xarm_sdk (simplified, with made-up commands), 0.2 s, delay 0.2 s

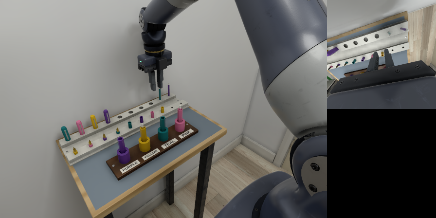R 610 -110 91, 0 0 -100, 0 -100 0, 19. Base. Camera 81 258 434, 66 -49 -57, -61 -79 -3
arm.set_servo_cartesian([610.1, -109.9, 91.2, -179.9, 0.3, 0.1])
arm.set_gripper_position(149)
base.move(0.0, 0.0, 0.0)

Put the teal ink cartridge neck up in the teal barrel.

arm.set_servo_cartesian([645.5, -148.0, 79.3, -180.1, 0.0, 0.0])
base.move(0.1, 0.1, 0.0)
